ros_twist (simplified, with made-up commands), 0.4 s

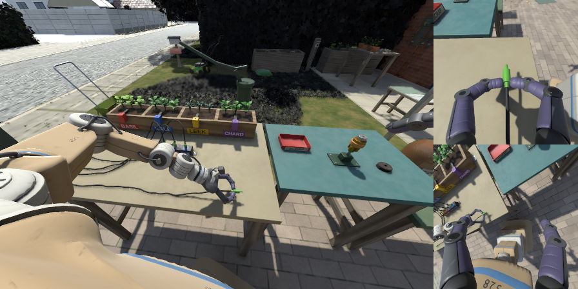R 359 -178 1218, 37 24 -90, -13 -94 -31, 126, tips 0 -74 146, 0 74 147. L 391 119 841, 33 -74 -59, -91 -41 0, 8, tips 0 14 129, 0 -11 130. Base. Head 29 42. Camera 95 40 1359, 65 35 -67, 48 -88 0

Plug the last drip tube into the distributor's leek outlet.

right_twist: {linear: {x: 0.000, y: 0.000, z: 0.000}, angular: {x: 0.00, y: 0.00, z: 0.00}}
right_gripper: {position: 0.126}
right_thumb: {thumb_x: 0.000, thumb_y: 0.000, thumb_z: 0.000}
right_index: {index_x: 0.000, index_y: 0.000, index_z: 0.000}
left_twist: {linear: {x: 0.002, y: 0.016, z: 0.041}, angular: {x: 0.04, y: -0.02, z: -0.04}}
left_gripper: {position: 0.000}
left_thumb: {thumb_x: 0.000, thumb_y: -0.012, thumb_z: -0.007}
left_index: {index_x: 0.000, index_y: 0.016, index_z: -0.010}
cmd_vel: {linear: {x: 0.000, y: 0.000}, angular: {z: 0.000}}
head: {pan: 0.00, tilt: 0.00}
